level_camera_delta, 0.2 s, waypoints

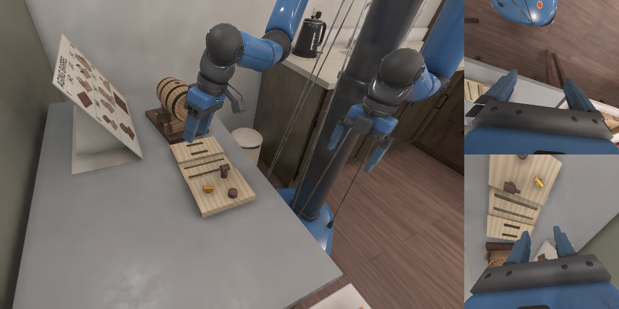R -63 342 501, -27 96 -2, -48 -15 -86, 47. L 338 357 472, -9 99 -7, 62 0 -79, 94. Base. Camera 515, 6 63 78, 100 -9 0

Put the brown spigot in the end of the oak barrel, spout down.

R508498499503488514500 L500500500 B500500500
